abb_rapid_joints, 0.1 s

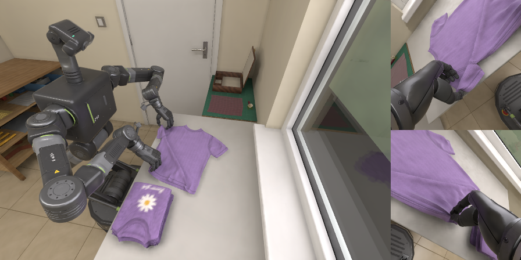R joints 90 47 -99 137 -135 84 -89, 380 -129 47, -9 0 -100, 99 5 -9, 0, tips 15 41 125, 21 51 126, 7 53 126, -12 47 122, -27 49 109. L joints 67 58 -74 142 49 -87 70, 336 172 39, -20 4 -98, -96 17 21, 35, tips 15 -22 124, 21 -72 125, 4 -72 125, -12 -72 122, -28 -74 109. Torso joints 221. Base. Camera 666 -626 749, -12 74 -66, 99 16 1
T_ROB_R: MoveAbsJ [90.0,47.1,-98.5,136.7,-134.6,83.7,-89.0], vmax, fine, tool0;
T_ROB_R: g_MoveTo 0.0;
T_ROB_R: Set_thumb [15.1,40.9,124.6];
T_ROB_R: Set_index [21.4,51.0,125.9];
T_ROB_R: Set_middle [7.1,52.5,126.1];
T_ROB_R: Set_ring [-12.4,47.1,121.9];
T_ROB_R: Set_little [-27.2,49.0,109.3];
T_ROB_L: MoveAbsJ [66.8,58.1,-74.3,141.9,49.2,-87.5,70.2], vmax, fine, tool0;
T_ROB_L: g_MoveTo 34.7;
T_ROB_L: Set_thumb [15.2,-22.1,124.4];
T_ROB_L: Set_index [21.2,-71.8,125.1];
T_ROB_L: Set_middle [3.6,-71.7,125.0];
T_ROB_L: Set_ring [-12.3,-71.7,121.6];
T_ROB_L: Set_little [-27.6,-74.0,109.1];
Set_torso [220.8];
Set_base [0.0,0.0,0.0];

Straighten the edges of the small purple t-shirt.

T_ROB_R: Set_thumb [21.7,85.5,95.9];
T_ROB_R: Set_index [18.5,24.2,111.3];
T_ROB_R: Set_middle [4.8,37.8,117.9];
T_ROB_R: Set_ring [-12.4,47.8,121.9];
T_ROB_R: Set_little [-27.1,49.8,109.2];
T_ROB_L: MoveAbsJ [68.5,58.4,-72.7,142.6,51.9,-88.3,69.6], vmax, fine, tool0;
T_ROB_L: g_MoveTo 34.4;
T_ROB_L: Set_thumb [15.0,-21.4,124.5];
T_ROB_L: Set_index [21.0,-71.9,125.2];
T_ROB_L: Set_middle [3.7,-72.0,125.2];
T_ROB_L: Set_ring [-12.2,-71.8,121.6];
T_ROB_L: Set_little [-27.4,-73.6,108.9];
Set_base [-0.1,0.1,0.0];
